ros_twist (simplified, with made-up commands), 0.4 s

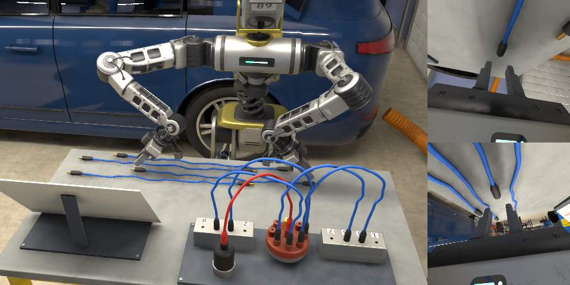R 286 -392 56, -1 -66 -75, 100 -1 0, 28. L 294 201 57, 2 67 -75, -100 2 0, 28. Base. Camera 1454 17 970, -81 -10 -57, -12 99 0

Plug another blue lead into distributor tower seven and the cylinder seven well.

right_twist: {linear: {x: 0.000, y: 0.000, z: -0.017}, angular: {x: -0.01, y: 0.00, z: 0.00}}
right_gripper: {position: 0.028}
left_twist: {linear: {x: 0.001, y: 0.003, z: -0.017}, angular: {x: 0.00, y: 0.00, z: 0.00}}
left_gripper: {position: 0.028}
cmd_vel: {linear: {x: 0.000, y: 0.000}, angular: {z: 0.000}}
